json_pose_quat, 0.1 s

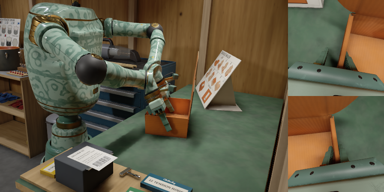R 533 -178 39, 51 -14 -85, 8 -98 20, 20. L 514 90 33, 47 18 -86, 5 -98 -18, 47. Base. Camera 636 -1110 450, -21 93 -29, 97 23 3
{"right": {"position": [0.533, -0.178, 0.039], "rotation": [0.088, 0.960, 0.063, 0.258], "gripper": 0.020}, "left": {"position": [0.514, 0.090, 0.033], "rotation": [0.094, -0.965, -0.003, -0.246], "gripper": 0.047}, "base": [0.000, 0.000, 0.000]}

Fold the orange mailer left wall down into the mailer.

{"right": {"position": [0.535, -0.182, 0.038], "rotation": [0.097, 0.959, 0.063, 0.258], "gripper": 0.018}, "left": {"position": [0.516, 0.091, 0.026], "rotation": [0.101, -0.963, -0.006, -0.251], "gripper": 0.040}}
